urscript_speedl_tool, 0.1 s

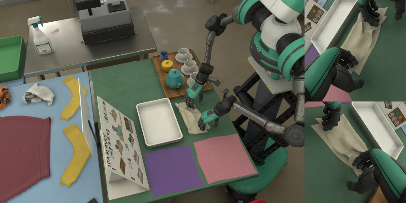R 160 1262 1139, 12 99 7, -78 14 -60, 42, tips 15 18 124, 21 75 125, 4 75 125, -13 76 121, -28 78 109. L 213 1263 978, 12 99 -4, 97 -13 -19, 42, tips 15 -18 125, 21 -75 125, 4 -75 125, -12 -76 121, -28 -78 109. Base. Camera 1282, -5 73 68, 100 7 0

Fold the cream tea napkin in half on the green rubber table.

speedl(in_tool([-0.023, -0.005, 0.000, 0.00, 0.00, 0.00]), a=5) # right
rq_move(141) # right
set_thumb([0.000, 0.000, 0.000]) # right
set_index([0.000, 0.000, 0.000]) # right
set_middle([0.000, 0.000, 0.000]) # right
set_ring([0.000, 0.000, 0.000]) # right
set_little([0.000, 0.000, 0.000]) # right
speedl(in_tool([0.024, 0.012, 0.002, 0.00, 0.00, 0.00]), a=5) # left
rq_move(145) # left
set_thumb([0.000, 0.000, 0.000]) # left
set_index([0.000, 0.000, 0.000]) # left
set_middle([0.000, 0.000, 0.000]) # left
set_ring([0.000, 0.000, 0.000]) # left
set_little([0.000, 0.000, 0.000]) # left
set_base([0.000, 0.000, 0.00])
